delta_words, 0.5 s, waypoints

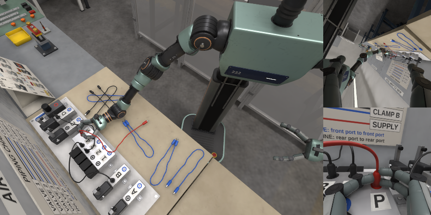R -414 887 354, -79 2 -61, -61 -12 78, 6, tips 0 -13 129, 12 11 131, -12 10 131. L 531 718 259, -84 34 43, -31 36 -88, 126, tips 0 75 145, 12 -74 147, -12 -74 147. Base. Camera 1780, 2 86 51, 100 -2 0

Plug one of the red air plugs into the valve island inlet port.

R left 5 down 5 near 2 tipright 1 close 6t500518488i500483490m500483490 L left 5 up 1 near 1 tipaway 0 B500500500
